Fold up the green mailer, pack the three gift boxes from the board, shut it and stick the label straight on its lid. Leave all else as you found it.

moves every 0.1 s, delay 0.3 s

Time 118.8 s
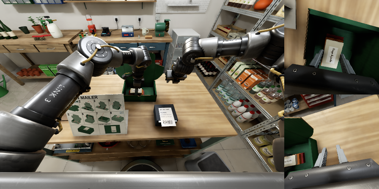C549 R546604376501587550600499500030e597521320 L486626373490599500501500600060e457536327 E500549

L499477500
R500499500500500500470 L499454500500501500470
R499497499500497497500 L498445500501507501500
R497494498499494494500 L496452498501515503500e501461490
R491482496498490489500 L488461498502526506500
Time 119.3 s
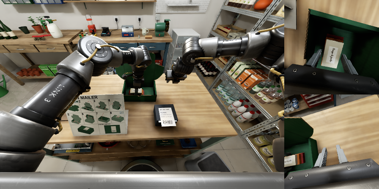C549 R546605376501587550600499500030e597521320 L486623373489599500501501600063e456534327 E500549

R484470494497486486500 L480469498503536508500
R477460494497484483500 L473474498504541508500
R474458494498484483500e455458492 L470476498504541508500
R475461497499484483500e453457488 L472479500506541507500
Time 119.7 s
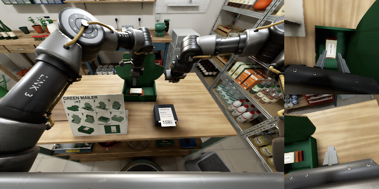C549 R545603376503587549600494505000e593518321 L485605373487599503516499599033e455518324 E500549

R479466501501484483500e457466488 L476481504507541506500e459475491
R481472505503484483500 L480482508508541504500
R480475509504484483500 L482484511508541504500
R480477510504484484500 L481486512509541503500e446493492
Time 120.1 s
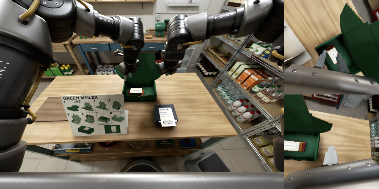C549 R535585374513587548590469531000e576501318 L473593373482596521573499568033e443502319 E500549

R479476510505483484500 L481487511509542502500e439500492
R479477512507484485500 L482488511509541499500e434508491
R478478513509484486500 L483489512509541497500e432516489
R479480515510484486500 L483491514509542496500e435523488
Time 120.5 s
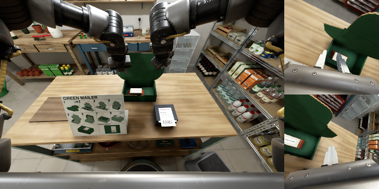C549 R527575376521581555573450546000e561494314 L466587376492592538597499522033e423496315 E500549

R479482517510484486500 L484492515509542495500e446523488
R478484519511484488500 L484495516508542494500e455530492
R478486521512483489500e490504501 L484497516506541493500e468533499
R478488523513483490500 L484500517505541492500
